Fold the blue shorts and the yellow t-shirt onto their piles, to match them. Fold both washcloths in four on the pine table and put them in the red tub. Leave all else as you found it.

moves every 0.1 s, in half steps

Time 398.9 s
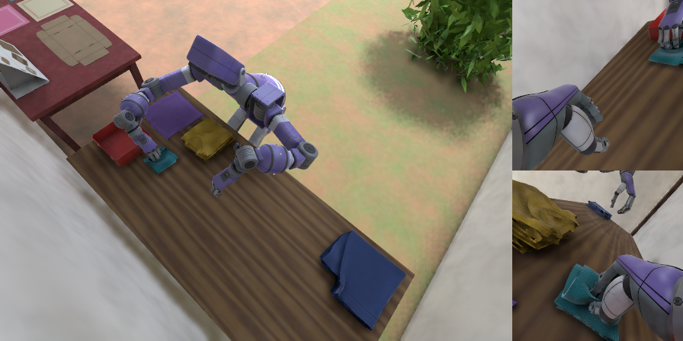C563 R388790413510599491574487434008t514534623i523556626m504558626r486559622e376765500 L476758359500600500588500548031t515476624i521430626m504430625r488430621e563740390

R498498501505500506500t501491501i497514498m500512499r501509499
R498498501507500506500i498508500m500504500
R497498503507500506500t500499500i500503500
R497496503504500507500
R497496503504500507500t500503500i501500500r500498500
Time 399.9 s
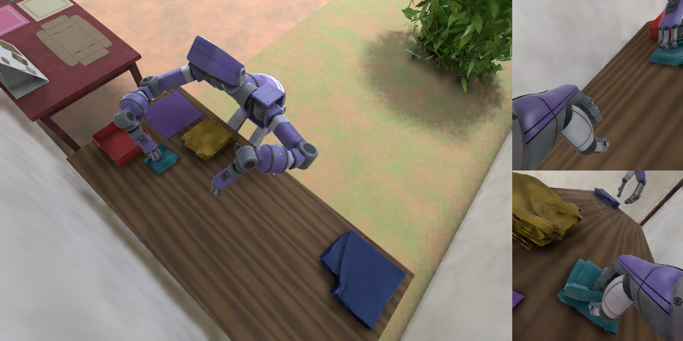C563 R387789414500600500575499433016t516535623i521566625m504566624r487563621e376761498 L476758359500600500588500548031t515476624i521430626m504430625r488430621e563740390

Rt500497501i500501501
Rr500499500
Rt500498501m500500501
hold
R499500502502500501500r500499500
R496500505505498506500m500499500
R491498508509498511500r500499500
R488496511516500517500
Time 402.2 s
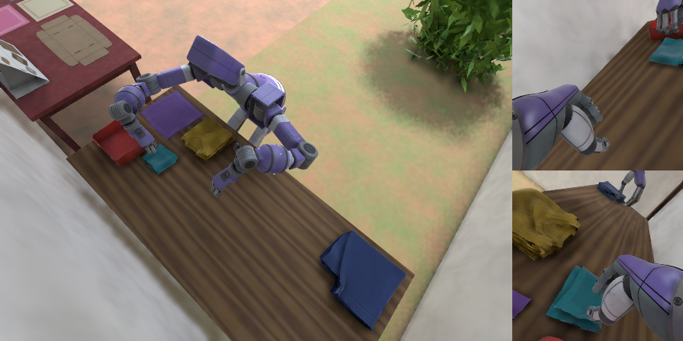C563 R386774415492599507575511434025t515527624i521566625m504567625r487568621e376751492 L476758359500600500588500548031t515476624i521430626m504430625r488430621e563740390

R528494475495500494500
R529496473495500494500
R526498476
R517500484499500498500
R509500492
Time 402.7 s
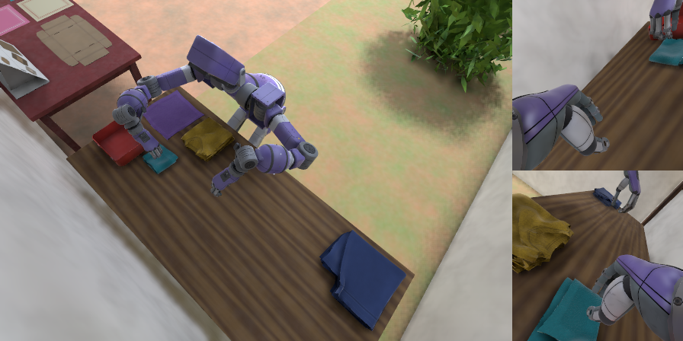C563 R393773409496600504575506434025t515527624i521566625m504567625r487568621e378751487 L476758359500600500588500548031t515476624i521430626m504430625r488430621e563740390

R503500497498500499500
hold
hold
R506506495t500497500i500504500m500503500r500503500
R514510487499500498500t500491500i500509500m500509500r500508500
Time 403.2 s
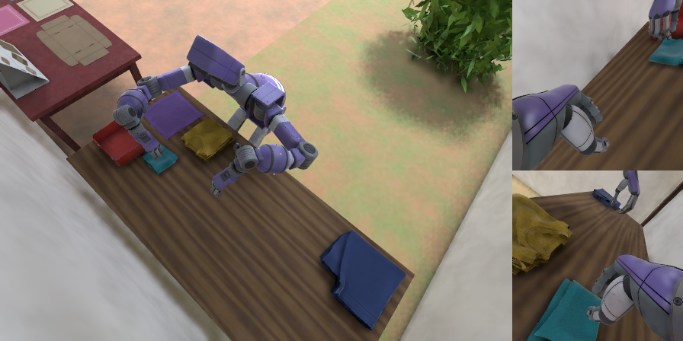C563 R394773408496600503575505434026t515526624i521567625m504567625r487568621e378752487 L476758359500600500588500548031t515476624i521430626m504430625r488430621e563740390

R522516482497500497500i500509500r500508500
R525522480497500497500r500506500
R524526482497500497500
R519528487497500497500
R514532489
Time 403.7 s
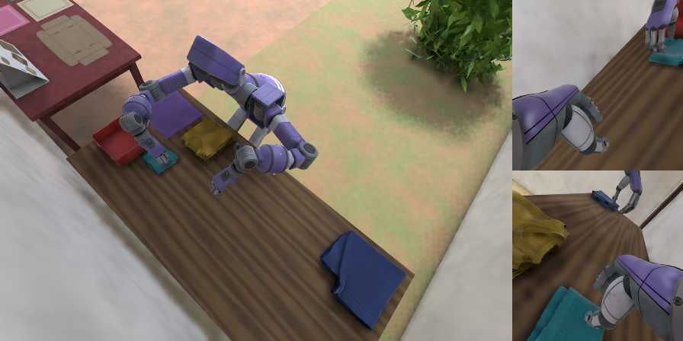C563 R400779403499600501575501434043t515518624i521576625m504576625r487577621e380756485 L476758359500600500588500548031t515476624i521430626m504430625r488430621e563740390

R509534492499500498500
R506536495
R505538497
R502530499
R502522501
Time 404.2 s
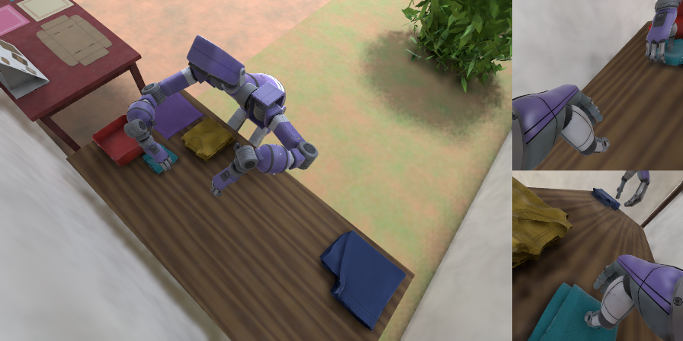C563 R402788402500600500575500434043t515518624i521576625m504576625r487577621e381762485 L476758359500600500588500548031t515476624i521430626m504430625r488430621e563740390

R500512500
R500504500e498494501
hold
hold
hold
R500500500
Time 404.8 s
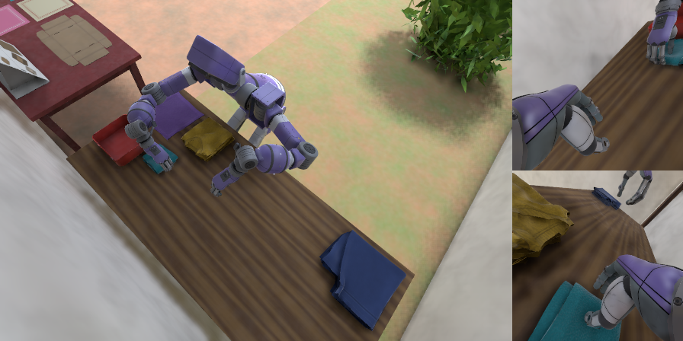C563 R402790402500600500575500434043t515518624i521576625m504576625r487577621e380762486 L476758359500600500588500548031t515476624i521430626m504430625r488430621e563740390

R500504500
R500506500
R500508500
R500508500
R500508500
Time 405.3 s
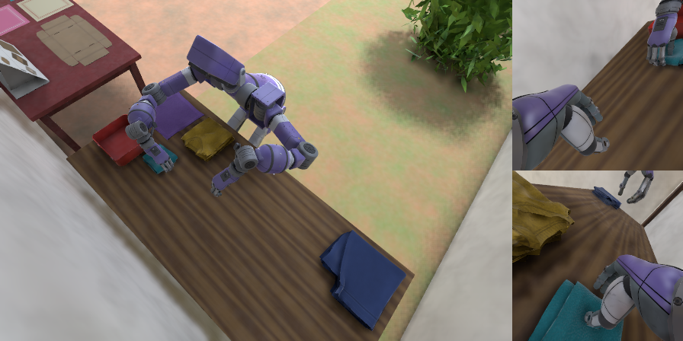C563 R402791402500600500575500434043t515518624i521576625m504576625r487577621e381762486 L476758359500600500588500548031t515476624i521430626m504430625r488430621e563740390

R500508500
R500510500
R500510500
Rt500500501
hold
R500506500
R500508500
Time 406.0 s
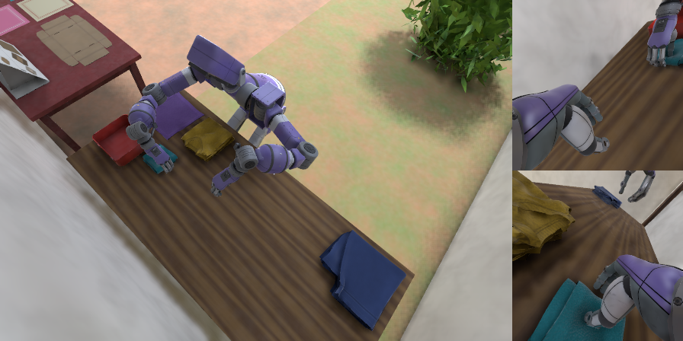C563 R402793402500600500575500434043t515518625i521576625m504576625r487577621e381763486 L476758359500600500588500548031t515476624i521430626m504430625r488430621e563740390

hold
Rt500499500
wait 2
Rt500505500i500495500m500495500r500495500
R498508501
Rt500505500i500495500m500495500r500495500
Rt500505500i500495500m500495500r500495500
Rt500505500i500495500m500495500r500495500
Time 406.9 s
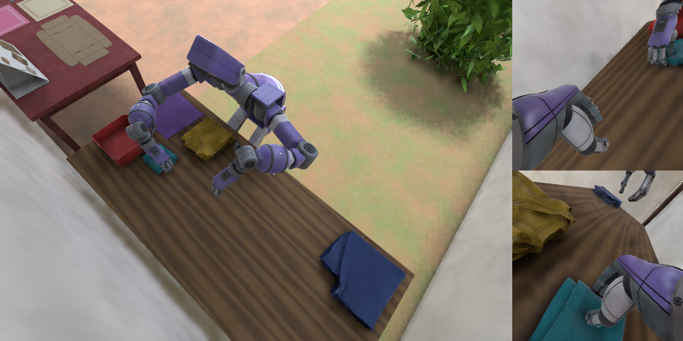C563 R401793402499600500575501434035t515520625i521570625m504570625r487571621e381763486 L476758359500600500588500548031t515476624i521430626m504430625r488430621e563740390

Rt500506500i500495500m500495500r500495500
Rt500502500i500495500m500495500r500495500
Ri500495500m500495500r500495500
Ri500495500m500495500r500495500
Ri500495500m500495500r500495500
